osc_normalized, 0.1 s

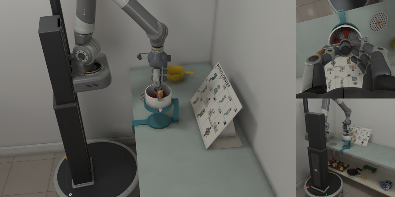R 395 -182 279, 0 0 -100, 38 93 0, 38, tips 0 -32 176, 30 29 178, 0 30 178, -30 29 178. Base. Camera 64 -1554 1212, 16 79 -60, 97 -22 -3

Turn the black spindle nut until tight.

[0.000, 0.000, 0.000, 0.000, 0.000, 0.297, 0.50, 0.000, 0.000, 0.000, 0.000, 0.000, 0.000, 0.000, 0.000, 0.000, 0.000, 0.000, 0.000, 0.000, 0.000, 0.000]
